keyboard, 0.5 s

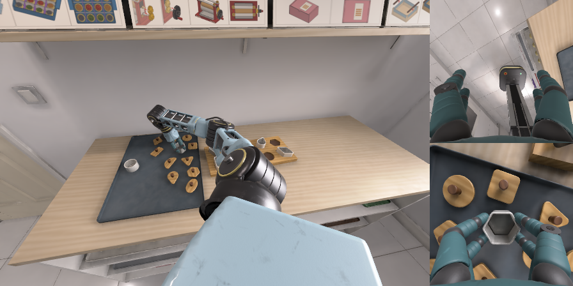R -193 541 572, 25 96 12, 44 0 -90, 38, tips 19 -27 130, 19 27 131, -19 28 131, -19 -28 131. L -526 266 -98, 0 100 0, 34 0 94, 112, tips 19 66 131, 19 -66 131, -19 -66 131, -19 66 131. Base. Head -70 42. Camera 578, 0 67 74, 100 0 0

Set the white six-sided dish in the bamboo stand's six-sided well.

R> d22 r51 w1 q1 x15
